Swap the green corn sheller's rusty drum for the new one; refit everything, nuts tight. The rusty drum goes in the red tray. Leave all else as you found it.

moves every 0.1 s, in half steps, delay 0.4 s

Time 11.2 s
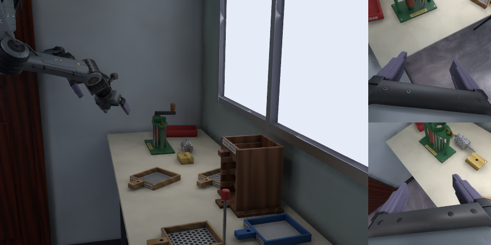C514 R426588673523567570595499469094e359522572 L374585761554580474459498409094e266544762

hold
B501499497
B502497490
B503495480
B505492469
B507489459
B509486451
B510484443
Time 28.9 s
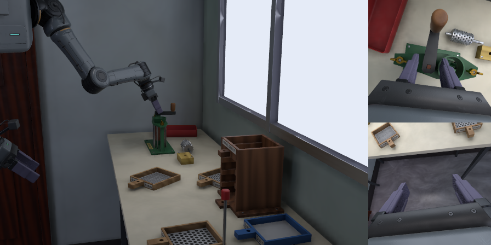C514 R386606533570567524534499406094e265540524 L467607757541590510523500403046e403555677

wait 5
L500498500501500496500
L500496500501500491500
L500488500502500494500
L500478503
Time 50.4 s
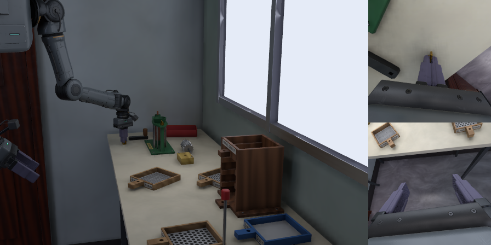C514 R386606533570567524534499406094e265540524 L418649763500600500427500431010e369567692

hold
L500484500
L504464498500502500500
L519438491505506496500
L533420485511512491500
L549414477514518488500
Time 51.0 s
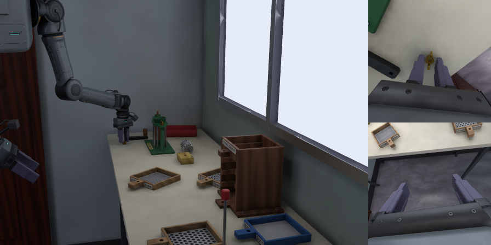C514 R386606533570567524534499406094e265540524 L418648763500600500427500431025e369567692

L560416469514522488500
L566420464513522489500
L570426459510522490500
L571432453505522494500
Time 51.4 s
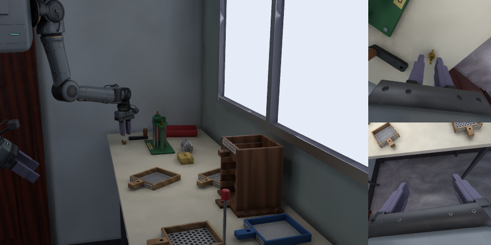C514 R386606533570567524534499406094e265540524 L423634761505600506423508436025e365568687

L575438448501522498500
L579446446498522503500
L580454442495522506500
L579462439492522511500e560488519
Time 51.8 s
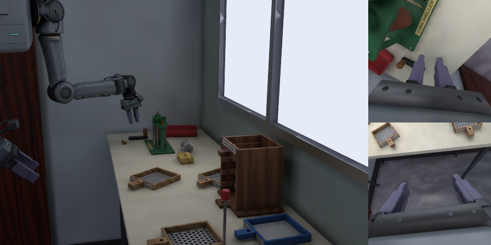C514 R386606533570567524534499406094e265540524 L437617752515598513415519451025e363568687

L579472436489522515500e574484514
L576490437490520517500
L568506441490518517500
L546520461495512511500
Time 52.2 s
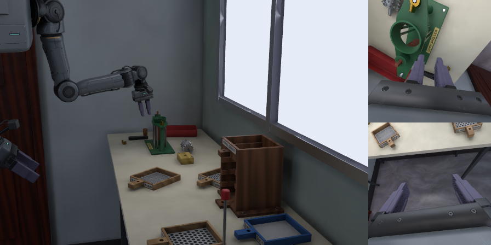C514 R386606533570567524534499406094e265540524 L454605740513599508407515466025e372566693

L521526481498504503500
L504520495
hold
hold
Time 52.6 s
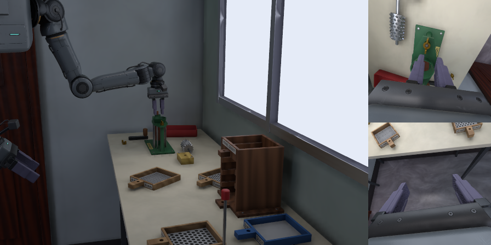C514 R386606533570567524534499406094e265540524 L470604727501600501402501479025e386562695

hold
L500510500500498500500
L498520499500496500500
L498524499
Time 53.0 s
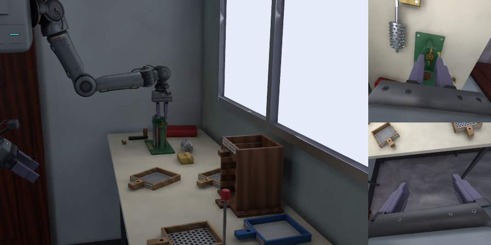C514 R386606533570567524534499406094e265540524 L471607725500600500402500480025e387562694

L497522500500498500475
L499514502
L502508501
hold
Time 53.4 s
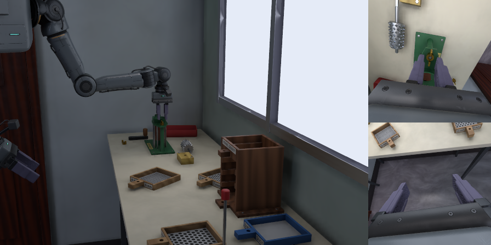C514 R386606533570567524534499406094e265540524 L471610725500600500402500478025e387562694

hold
hold
hold
hold
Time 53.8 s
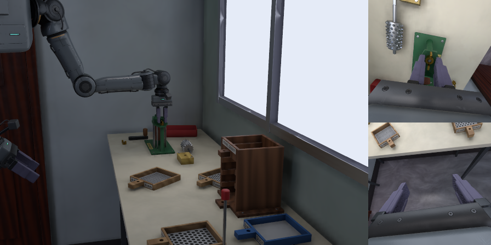C514 R386606533570567524534499406094e265540524 L471613725500600500403500477008e387562694

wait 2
L500498500500494500500
L500498500500458500500
L500498500500420500500
L500498500500404500500
L500498500500400500500
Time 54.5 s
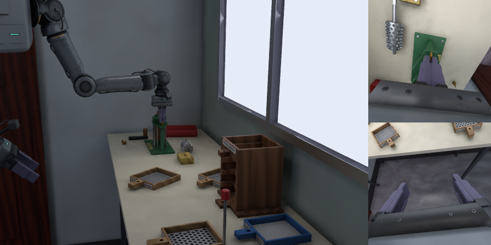C514 R386606533570567524534499406094e265540524 L471613725500600500403500476004e387562694

L500498500500400500500
L502498501500408500530
L502498501500444500500
L502498501500480500500
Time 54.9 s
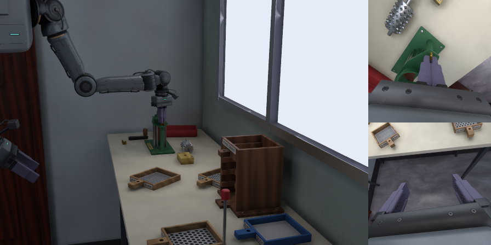C514 R386606533570567524534499406094e265540524 L471613725500600500439500420004e388561695

hold
hold
hold
hold
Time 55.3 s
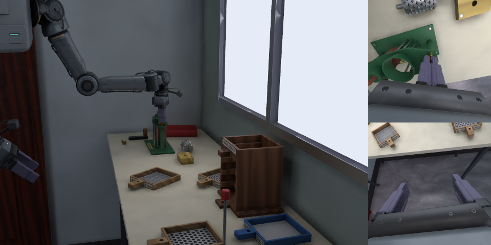C514 R386606533570567524534499406094e265540524 L471613725500600500480500402005e390560696

hold
hold
hold
L479500495
L461498489
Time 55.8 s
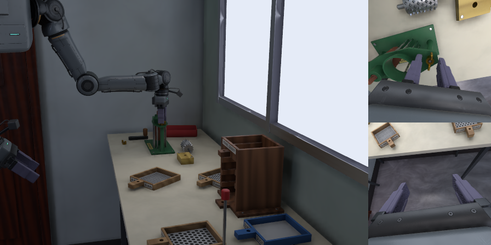C514 R386606533570567524534499406094e265540524 L471613726500600500480500402034e390560696

L460500483
L475500477
L494500471
L506500468
L522500469
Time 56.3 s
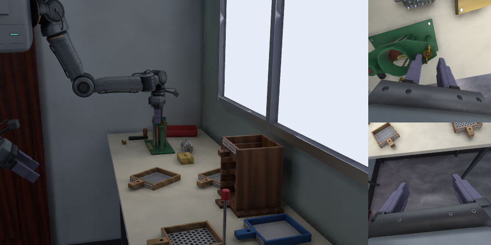C514 R386606533570567524534499406094e265540524 L465612723500600500480500402034e383563696

L537500477
L544498490
L546498501
L538498513
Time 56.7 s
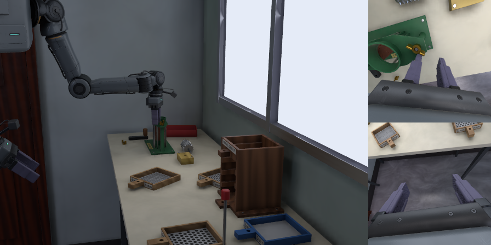C514 R386606533570567524534499406094e265540524 L466612717500600500480500402034e383563695

L525498523
L509500529
L494498532
L476498529
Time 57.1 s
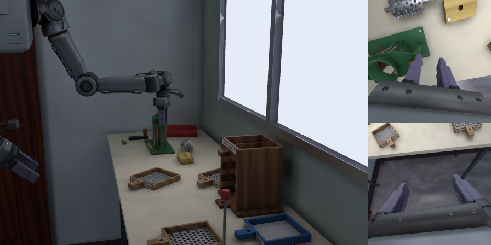C514 R386606533570567524534499406094e265540524 L475612717500600500480500402034e392560694

L463500523
L455502511
L454502501
L462502487
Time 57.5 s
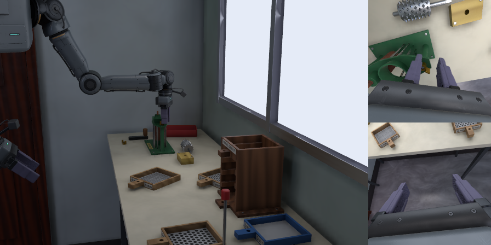C514 R386606533570567524534499406094e265540524 L474612723500600500480500402034e392560695

L475500477
L492500470e481508491
L506500468
L524500471
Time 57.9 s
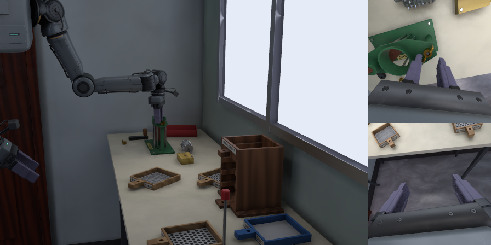C514 R386606533570567524534499406094e265540524 L465612724500600500480500402034e383563697

L537500477
L544498487
L546498499
L538498513
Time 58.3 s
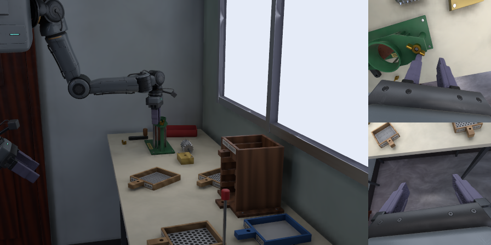C514 R386606533570567524534499406094e265540524 L466612717500600500480500402034e382563695

L525498523
L509498531
L494498532
L476500529
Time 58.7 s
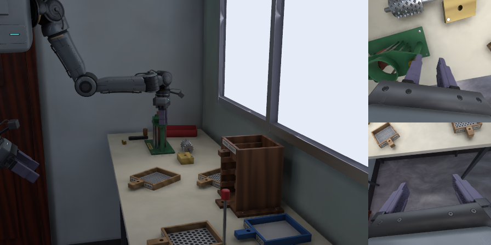C514 R386606533570567524534499406094e265540524 L475612717500600500480500402034e391560694

L463500523
L456502513
L454502501
L462500487
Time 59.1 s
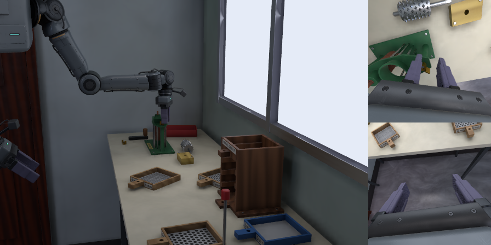C514 R386606533570567524534499406094e265540524 L474612723500600500480500402034e391560695

L475500477
L492500470
L506502468
L522500469
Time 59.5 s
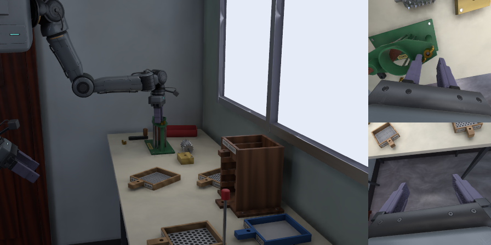C514 R386606533570567524534499406094e265540524 L465612724500600500480500402034e383563696

L535500476
L544498487
L547498500
L538498513
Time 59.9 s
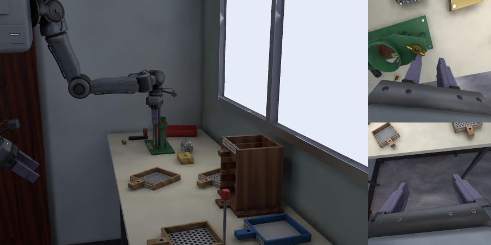C514 R386606533570567524534499406094e265540524 L466612717500600500480500402034e383563695

L525498523
L508500530
L495498534
L478498531
